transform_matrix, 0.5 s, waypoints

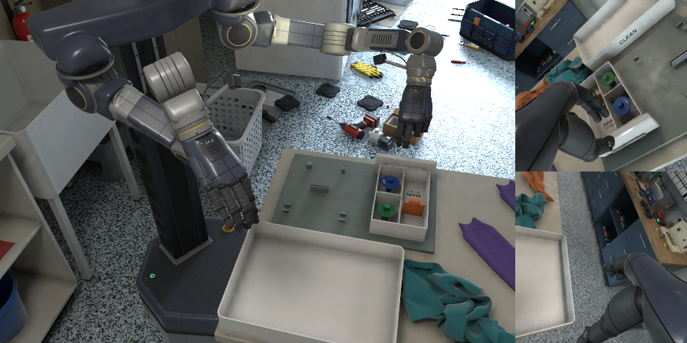R 589 -180 336, 0 0 -100, 100 0 0, 96, tips 15 -12 123, 21 106 124, 4 106 125, -13 107 122, -28 104 102. L 549 374 146, 1 1 -100, -57 82 0, 27, tips 15 -26 125, 24 -67 125, 7 -67 125, -10 -40 61, -22 -40 55. Base. Camera 1114 -493 970, -59 42 -68, 62 78 -6
right matrix: 0.000 1.000 -0.002 0.589 1.000 0.000 -0.002 -0.180 -0.002 -0.002 -1.000 0.336; gripper: 0.096; thumb: 0.015 -0.012 0.123; index: 0.021 0.106 0.124; middle: 0.004 0.106 0.125; ring: -0.013 0.107 0.122; little: -0.028 0.104 0.102
left matrix: -0.823 -0.568 0.007 0.549 -0.568 0.823 0.010 0.374 -0.012 0.005 -1.000 0.146; gripper: 0.027; thumb: 0.015 -0.026 0.125; index: 0.024 -0.067 0.125; middle: 0.007 -0.067 0.125; ring: -0.010 -0.040 0.061; little: -0.022 -0.040 0.055
base: 0.000 0.000 0.000

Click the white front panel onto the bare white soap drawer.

right matrix: 0.000 1.000 -0.001 0.588 1.000 0.000 -0.001 -0.180 -0.001 -0.001 -1.000 0.336
left matrix: -0.817 -0.576 0.001 0.511 -0.576 0.817 -0.001 0.360 0.000 -0.002 -1.000 0.200; thumb: 0.015 -0.025 0.124; middle: 0.008 -0.068 0.125; ring: -0.010 -0.040 0.066; little: -0.021 -0.039 0.059
